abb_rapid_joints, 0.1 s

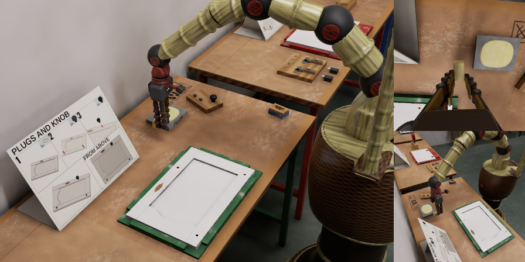R joints -13 47 22 62 -1 49 5, 742 168 83, 0 -1 -100, 15 -99 1, 27. Torso joints 235. Base. Camera -229 1390 1189, 45 -67 -60, -83 -55 -1
MoveAbsJ [-13.4,46.6,21.7,62.5,-0.7,49.1,5.3], vmax, fine, tool0;
g_MoveTo 26.8;
Set_torso [235.3];
Set_base [0.0,0.0,0.0];

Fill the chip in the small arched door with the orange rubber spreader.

MoveAbsJ [-17.2,43.6,23.4,66.0,-0.2,47.0,10.2], vmax, fine, tool0;
g_MoveTo 17.7;
